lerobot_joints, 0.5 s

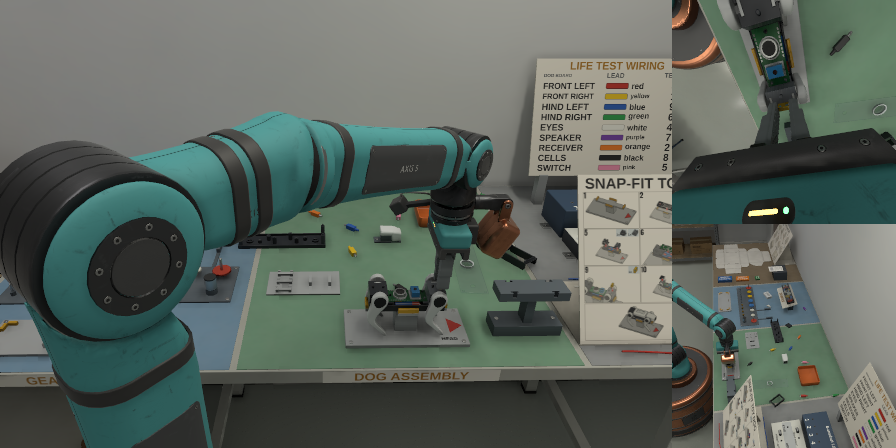R joints 26 -7 112 0 75 48, 530 -222 114, 0 1 -100, 96 29 0, 15. Camera -208 -238 616, 84 24 -48, 27 -96 0
{"j1.pos": 25.5, "j2.pos": -6.7, "j3.pos": 111.5, "j4.pos": 0.4, "j5.pos": 75.2, "j6.pos": 47.5, "grip.pos": 14}

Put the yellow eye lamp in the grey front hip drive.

{"j1.pos": 25.5, "j2.pos": -6.6, "j3.pos": 112.1, "j4.pos": 0.4, "j5.pos": 74.6, "j6.pos": 47.5, "grip.pos": 28}
